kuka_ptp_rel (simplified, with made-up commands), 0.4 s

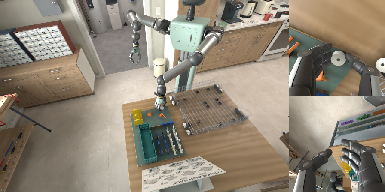R joints 142 67 -130 128 -76 7 27, 470 -340 302, 28 1 -96, -49 86 -13, 21, tips 0 -20 145, 23 19 147, 0 19 147, -23 18 146. L joints 86 -2 -121 47 -62 16 120, 646 42 32, 3 -1 -100, -91 42 -3, 31, tips 0 29 146, 23 -20 147, 0 -20 146, -23 -20 147. Torso joints 837. Base. Camera 1277 391 1014, -51 -43 -75, -55 83 -10

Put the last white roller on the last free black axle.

R: PTP_REL {A1 0.35, A2 0.35, A3 0.07, A4 0.57, A5 -0.29, A6 -0.02, A7 0.24}
R: GRIP(21.6)
L: PTP_REL {A1 6.64, A2 3.69, A3 4.81, A4 8.16, A5 -5.79, A6 -0.69, A7 1.73}
L: GRIP(10.6)
L: SET_thumb({thumb_x 0.0, thumb_y -9.5, thumb_z -3.9})
L: SET_index({index_x 0.0, index_y 6.0, index_z -2.1})
L: SET_middle({middle_x 0.0, middle_y 6.6, middle_z -1.9})
L: SET_ring({ring_x 0.0, ring_y 7.4, ring_z -2.9})
